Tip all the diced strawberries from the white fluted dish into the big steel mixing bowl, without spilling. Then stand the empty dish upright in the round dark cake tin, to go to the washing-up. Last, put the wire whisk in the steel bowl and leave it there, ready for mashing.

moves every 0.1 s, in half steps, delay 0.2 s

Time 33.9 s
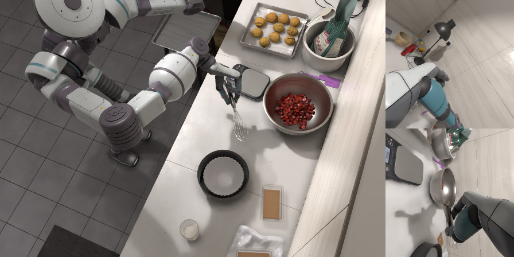C564 R508844444511570429598502518000t520544652i526572655m509555579e416774383 L528781537562511422424484438119t521514652i530370654m506370654e462877606

R606498541508474499500e532526527
R606504541509474500500e535532530
R604506541509474500500t509531487e537534534
R603506540509476500500e534536533
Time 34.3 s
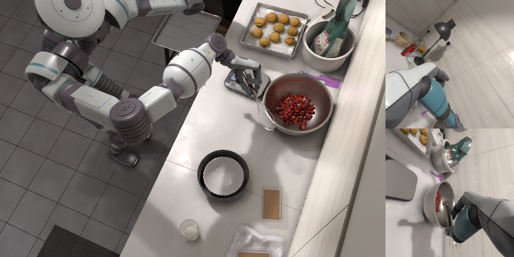C564 R532843453523574436593502536000t520545652i526573655m509555579e425779391 L528781537562511422424484438119t521514652i530370654m506370654e462877606

R597510536512476501500e534540533
R591512532512478503500e532538534
R575518526516482506500
R560522522521486508500
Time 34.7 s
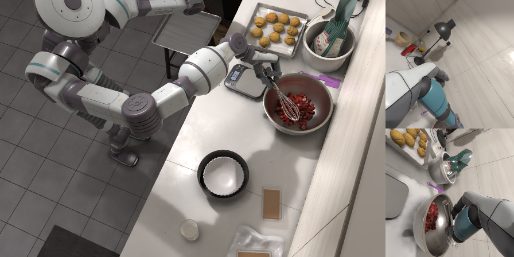C564 R552845461530578446587502550000t521544652i526573655m509555579e432785399 L529781537562511422424484438119t521514652i530370654m506370654e462877606

R541530514525490511500
R529532507528492514500
R516530502523496512500
R508524499517498508500t510532486
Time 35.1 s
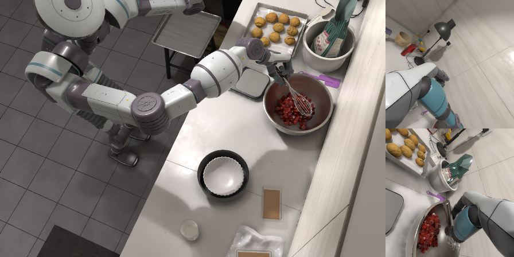C564 R561849465527587458583501556000t521544652i526573655m509555579e435792402 L529781537562511422424484438119t521514652i530370654m506370654e462877606

R501512502509498505500
hold
hold
hold
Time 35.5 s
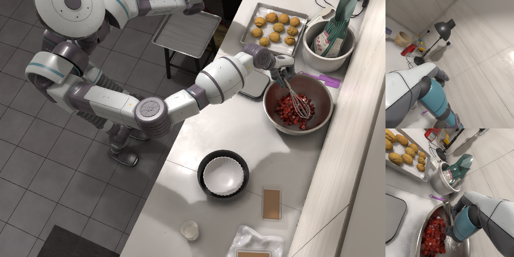C564 R562853466523592468582500557000t522544652i526573655m509555579e437799402 L529781537561511422424484438119t521514652i530370654m506370654e462877606

hold
R500512500503500503500
R499526498506500504500
R501542497512500508500e503526497
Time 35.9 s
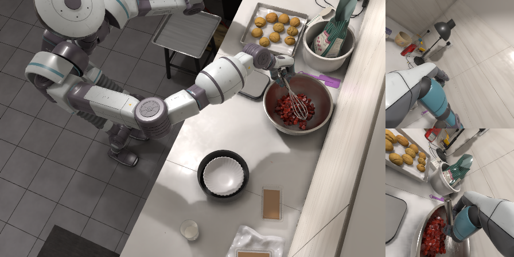C564 R562853466522592468582500557000t525544652i526572654m509555579e437799402 L528781537561510422424484438119t521514652i530370654m506370654e462877606

R501550497515500509500t504532487
R501550497512500508500
R499544498510500507500
R500526500
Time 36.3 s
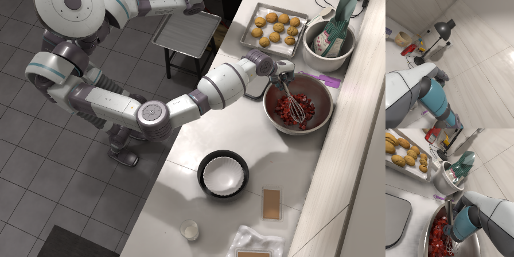C564 R562862466518595476582500557000t525545652i526572654m509555579e437804401 L528781537561511422424484438119t521514652i530370654m506370654e462877606

R498518501t500526488i504475487
hold
Rt500525488
Ri505474487
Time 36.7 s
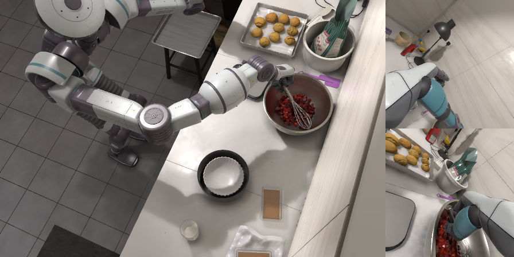C564 R562867466516596478582500557000t525552651i526564652m509555579e437809401 L528781537561511422424484438119t521514652i530370654m506370654e462877606

hold
Rt501526488
Ri505473487
Ri505473486
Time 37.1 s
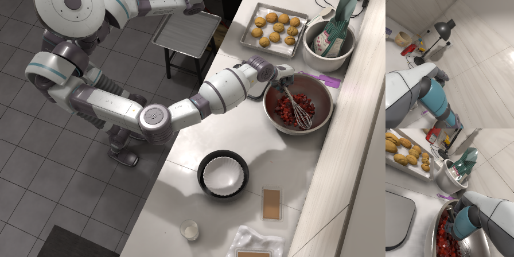C564 R562867466516596478582500557000t525552651i525565652m509555579e437809401 L528781537561511422424484438119t521514652i530370654m506370654e462877606

Ri505472486
Rt501528487i505472485
Rt501524490i504476488
Rt500510496i501490496
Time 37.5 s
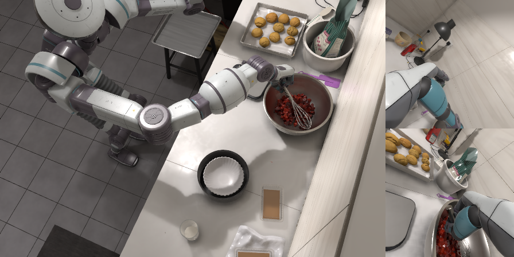C564 R562867466516596478582500557000t524551651i526564653m509555579e437809401 L528781537561511422424484438119t521514652i530370654m506370654e462877606

Rt500500499i500501500
R500498500t500499500
Ri500501500
Rt500500499
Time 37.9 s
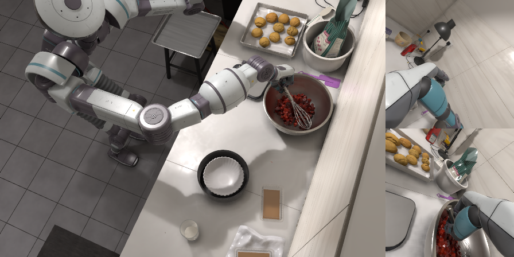C564 R562867466516596478582500557000t524549651i525566653m509555579e437809401 L528781537561511422424484438119t521514652i530370654m506370654e462877606

R500498500t500499500i500502500
R500488500t499494500i499506500m500500502
R498478501t498489502i498512501m500499506
R496462502502502499500t498485501i497518501m500499505
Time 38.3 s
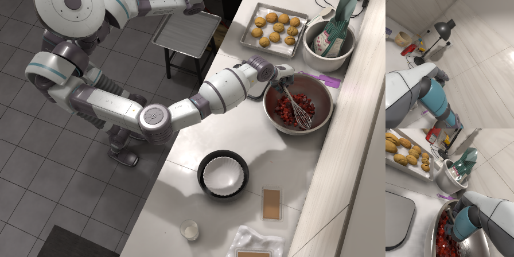C564 R562866466516596478582500557000t524547651i525569653m509555579e437809401 L529781537561511422424484438119t521514652i530370654m506370654e462877606

R492450501t498485501i497521500m500499508e493468494
R485438500503502497500t499486501i498516500m500501505
R475432498506500495500t500487500i499511500m500501505
R460428494511502491500t500491500m500500505
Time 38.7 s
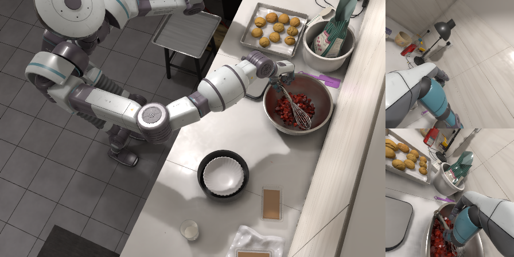C564 R561859466516596479582499557020t522531653i522589654m509554587e437806400 L529781537561510422423484438119t521514652i530370654m506370654e462877606

R448426492513504485500i500502500e452468432
R432430491516504482500e439470418
R418436493520504480500e429480409
R406444491523506477500
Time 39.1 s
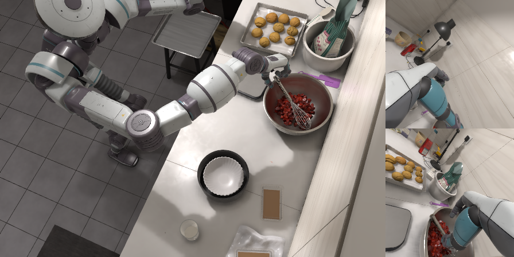C564 R551842465526596487583485554035t521520653i522596654m509554592e427797386 L529781537561510422423484438119t521514652i530370654m506370654e462877606

R402450491524506476500
R397460491526506475500
R397462491526506475500
R414470494522504479500e430536435
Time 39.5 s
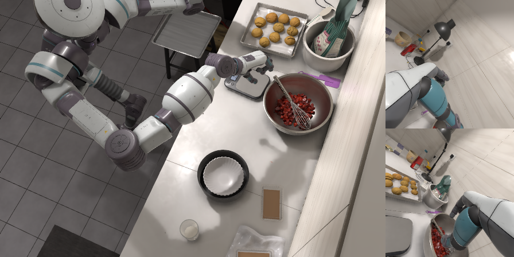C564 R535833464539592498581466548035t521520653i522596654m509554593e415797372 L528781537561510422423484438119t521514652i530370654m506370654e462877606

R439480496513502485500e450528457
R470490500508500492500e476518480
R489500500
hold
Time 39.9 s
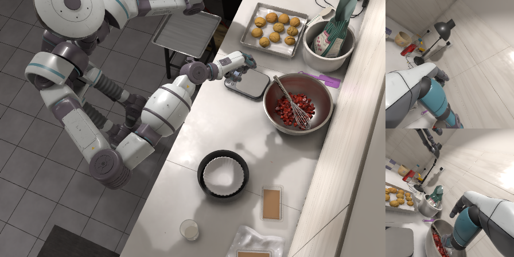C564 R519826463552585509576449540035t521520653i522596654m509554593e400806357 L528781537561510422423484438119t521514652i530370654m506370654e462877606

hold
hold
R500498500
hold
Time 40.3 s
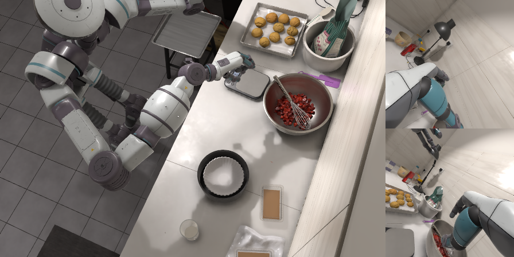C564 R519827463552585510576449540035t521520653i522596654m509554593e400806357 L528781536561511422423484438119t521514652i530370654m506370654e462877606

hold
hold
hold
hold
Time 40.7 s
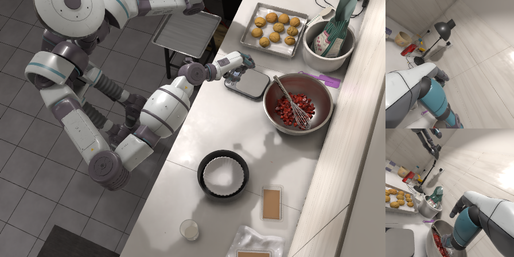C564 R519826463552585510576449540035t521520653i522596654m509554593e400806357 L528781537561511422424484438119t521514652i530370654m506370654e462877606

hold
hold
hold
hold
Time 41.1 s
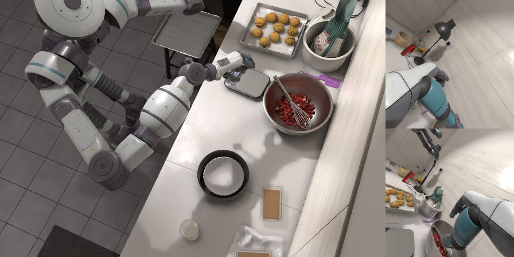C564 R519826463552585510576449540035t521520653i522596654m509554593e400806357 L528781537561511422424484438119t521514652i530370654m506370654e462877606

done
